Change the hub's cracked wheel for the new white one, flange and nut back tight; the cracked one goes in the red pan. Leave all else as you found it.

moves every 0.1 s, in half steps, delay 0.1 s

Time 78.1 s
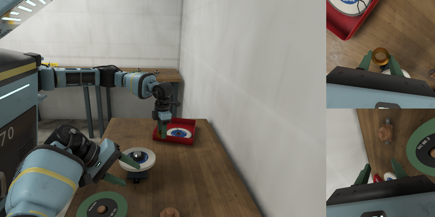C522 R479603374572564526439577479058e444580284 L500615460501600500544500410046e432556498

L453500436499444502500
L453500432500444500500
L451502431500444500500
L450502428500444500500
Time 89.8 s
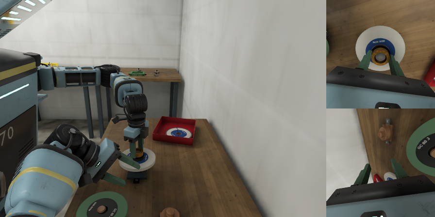C522 R479603374572564526439577479058e444580284 L477621426501600500540500592056e436556491

hold
L500500500500494500500
L500500500500468500500e500494500
L500500500500436500500
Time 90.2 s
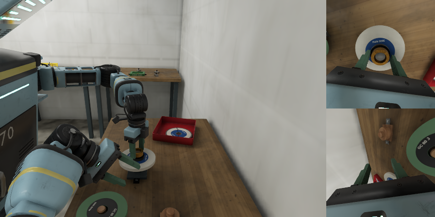C522 R479603374572564526439577479058e444580284 L477621426500600500535500594056e436556491

L501500498500408500500
L500500500500390500500
L500500500500384500500
L500500500500382500500
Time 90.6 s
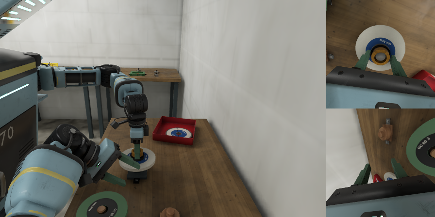C522 R479603374572564526439577479058e444580284 L477621426500600500466500594056e436557491

L500500500500380500500e499500502
L500500500500380500500
L500500500500382500500
L500500500500382500500
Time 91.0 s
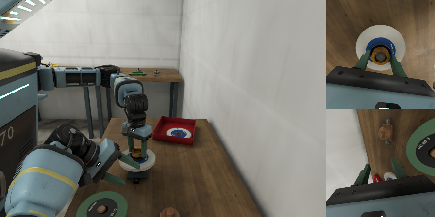C522 R479603374572564526439577479058e444580284 L477621426500600500406500534056e436557491

L502500501500380500500
L500500500500380500500e499500502
L500500500500380500500
L500500500500382500500
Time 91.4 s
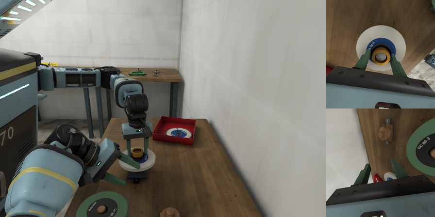C522 R479603374572564526439577479058e444580284 L477621426500600500414500449056e436558492

L500500500500382500500
L500500500500380500500
L500500500500380500500
L500500500502382501500e501500498
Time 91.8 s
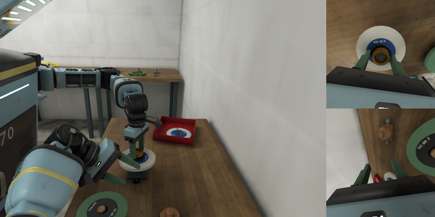C522 R479603374572564526439577479058e444580284 L477621426501600499484499401056e436560492

L500500500502382501500
L500500500500380500500
L500502500500380500500
L500500500500384500500
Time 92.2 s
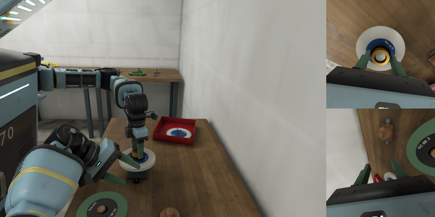C522 R479603374572564526439577479058e444580284 L477621426500600500566499425056e436561492

L500498500500398500500e500500500
L500500500500420500479
L500500500500454500500
L500500500500482500500
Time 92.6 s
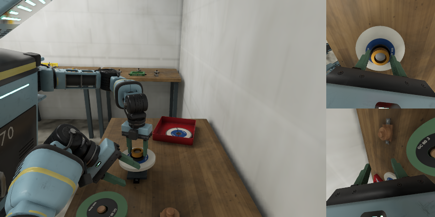C522 R479603374572564526439577479058e444580284 L477621426500600500599500483046e436561492

hold
L500500500500506500500
L500500500500534500500
L500500500500564500500
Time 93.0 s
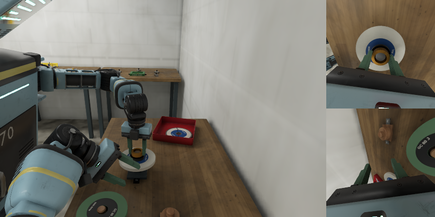C522 R479603374572564526439577479058e444580284 L477621426500600500598500482045e436561492

L500500500500592500500
L500500500500610500500
L500500500500616500500
L500500500500618500500e502488501
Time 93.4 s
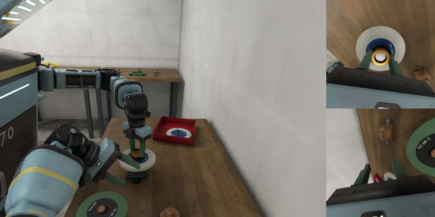C522 R479603374572564526439577479058e444580284 L477621426500600500563500423045e436561492

L500500500500620500500
L500500500500620500500
L500500500500618500500
L499500502500618500500
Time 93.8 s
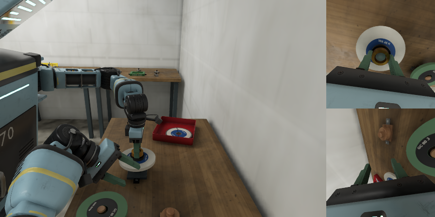C522 R479603374572564526439577479058e444580284 L477621426500600500481500402045e436559492

L499500502500620500500
L499500502500620500500e500490500
L499500502500620500500
L501500503500620500500
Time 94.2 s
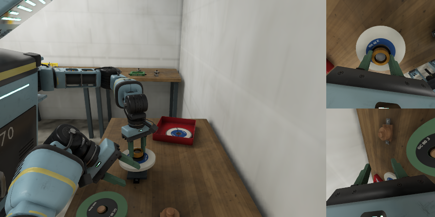C522 R479603374572564526439577479058e444580284 L477621426501600500412500452045e436558491

L501500503500618500500
L501500503500618500500
L501500503500620500500
L501500503500620500500e500490500
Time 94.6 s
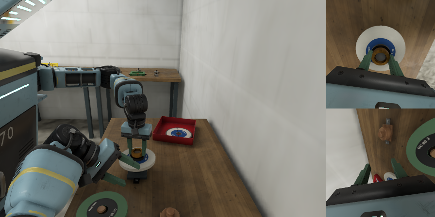C522 R479603374572564526439577479058e444580284 L477621426501600500407501537045e436557491

L501500503500618500500
L501500503500618500500
L501500503500618500500
L504500502500616500500
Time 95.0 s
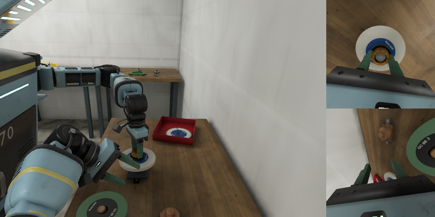C522 R479603374572564526439577479058e444580284 L477621426501600500469500595045e436556491

L502500501500602500500
L502500501500582500500
L502500501500548500500
hold
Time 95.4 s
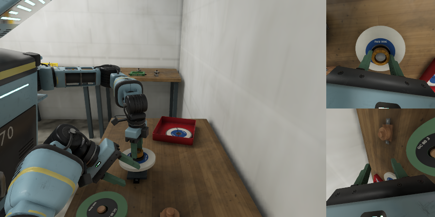C522 R479603374572564526439577479058e444580284 L477621426500600500536500593045e436556491

hold
L502500501500500500500
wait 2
L502500501500498500511
Le502492501
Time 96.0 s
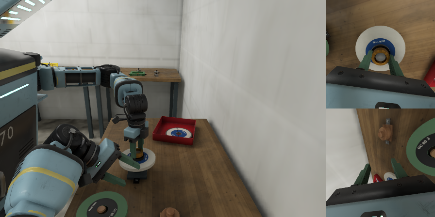C522 R479603374572564526439577479058e444580284 L477621426500600500540500592045e436556491

hold
hold
L501498498500496500500
L500500500500468500500
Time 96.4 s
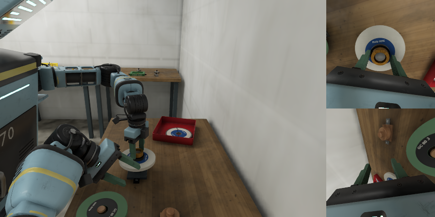C522 R479603374572564526439577479058e444580284 L477621426501600500539500592056e436555491

L500500500500436500500
L500500500500408500500
L500500500500392500500
L500500500500384500500
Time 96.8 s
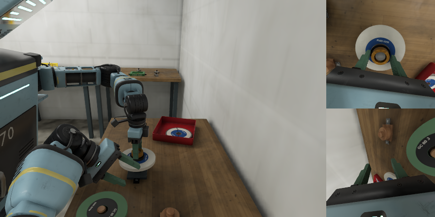C522 R479603374572564526439577479058e444580284 L477621426500600500488500599056e436556491

L500500500500380500500
L500500500500380500500e500500500
L500502500500382500500
L500500500500382500500
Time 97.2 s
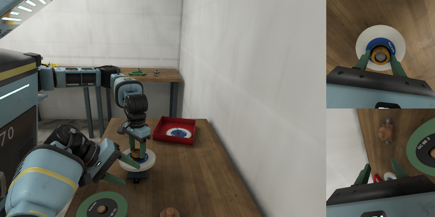C522 R479603374572564526439577479058e444580284 L477621426501600500416500554056e436557492

L500500500500380500500
L500500500500380500500
L500500500500380500500e499500502
L500500500500382500500
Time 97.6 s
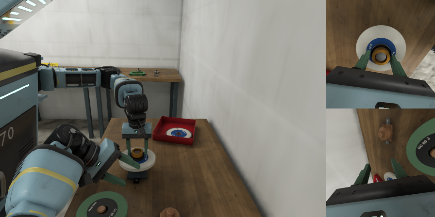C522 R479603374572564526439577479058e444580284 L477621426500600500405500469056e436558492

L500500500500382500500
L500500500500382500500
L500500500500380500500
L500500500500380500500e498502499
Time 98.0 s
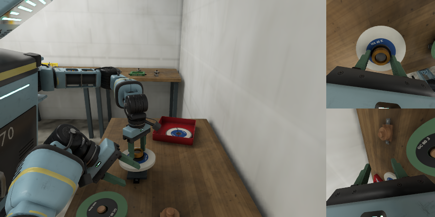C522 R479603374572564526439577479058e444580284 L477621426500600500463500407056e436560492

L500500500500382500500
L500500500500382500500
L500502500500380500500
L500500500500380500500
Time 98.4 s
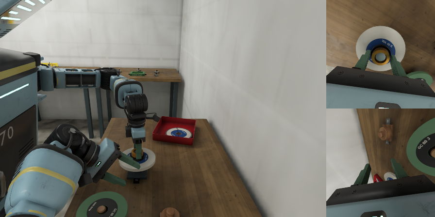C522 R479603374572564526439577479058e444580284 L477621426501600500548499412056e436561492

L500500500500384500500e500502500
L500500500500398500500
L500498500500418500479
L500500500499452502500
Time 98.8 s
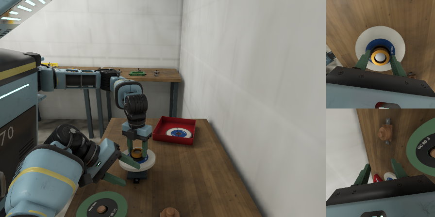C522 R479603374572564526439577479058e444580284 L477621426501600500596499473056e435562492

hold
hold
L500500500500506500500
L500502500500530500500
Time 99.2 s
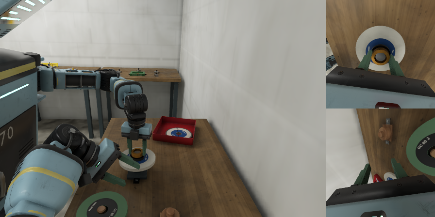C522 R479603374572564526439577479058e444580284 L477621426500600500599499486046e435562492

L500502500500560500500
L500502500500586500500
L500502500500602500500
L500502500500610500500e502488501
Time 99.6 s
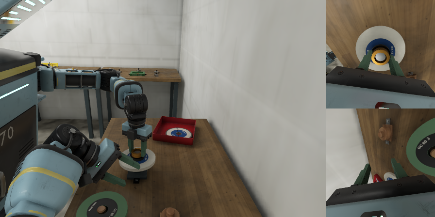C522 R479603374572564526439577479058e444580284 L477621426500600500581500441046e436561492

L500502500500612500500
L500502500500612500500
L500502500500612500500
L500502500500612500500
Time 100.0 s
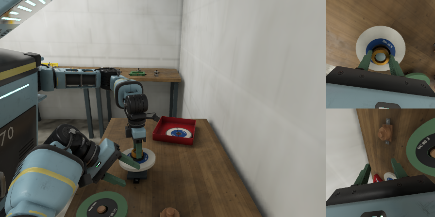C522 R479603374572564526439577479058e444580284 L477621426500600500512500401046e436560492

L499502502500612500500
L499502502500610500500
L499502502500610500500e499490502
L499502502498612499500
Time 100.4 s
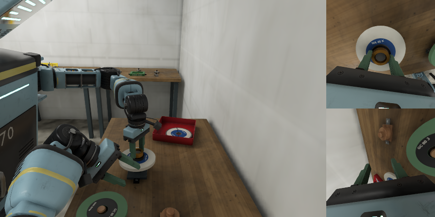C522 R479603374572564526439577479058e444580284 L477621426500600500435500424046e436558491

L501502503498612499500
L501502503500610500500
L501500503500610500500
L501500503500612500500
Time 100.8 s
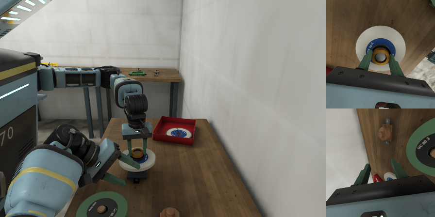C522 R479603374572564526439577479058e444580284 L477621426500600500400500495046e436558491

L501500503500612500500e502492501
L501500503500612500500
L501500503500608500500
L501500503500594500500
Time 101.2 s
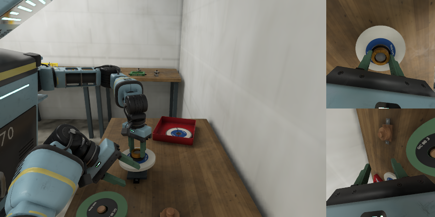C522 R479603374572564526439577479058e444581284 L477622426500600500429500570046e436557491

L501500503500580500500
L502500501500568500500
L500500500500560500500
L500500500500550500500e500492500
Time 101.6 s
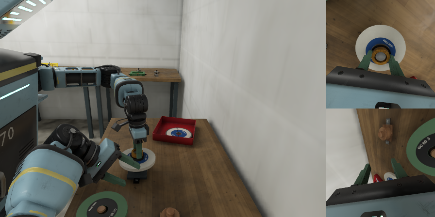C522 R479603374572564526439577479058e444580284 L477622426500600500476500597046e436557492

L499500502500542500500
L497500501500528500500
L497500501500514500500
hold
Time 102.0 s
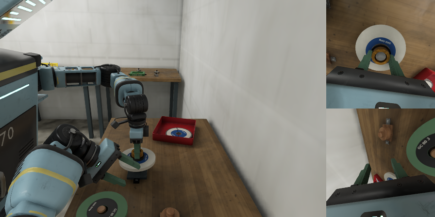C522 R479603374572564526439577479058e444580284 L477622426501600500495500600047e436556491

hold
L499500502500506500523
hold
hold
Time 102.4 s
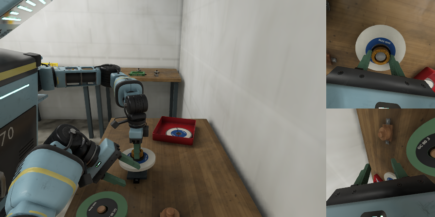C522 R479603374572564526439577479058e444580284 L477622426501600500497500600063e436556492

hold
hold
hold
L500492500
L500478500
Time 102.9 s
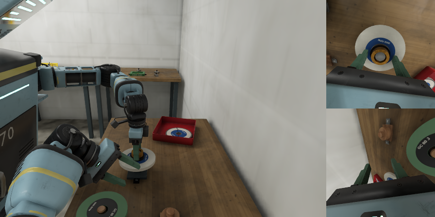C522 R479603374572564526439577479058e444580284 L477621426501600500498500600069e436555492

L499462502
L496450509500500496500
L488444523497500488508
L478444545495500476500
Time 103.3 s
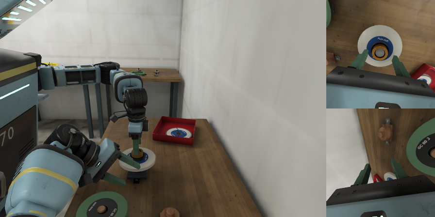C522 R479603374572564526439577479058e444580284 L477613427503600499499501600069e434551496

L472448560494500469510
L468448565493500466500
L469450563495500467505
L474452556496500470500
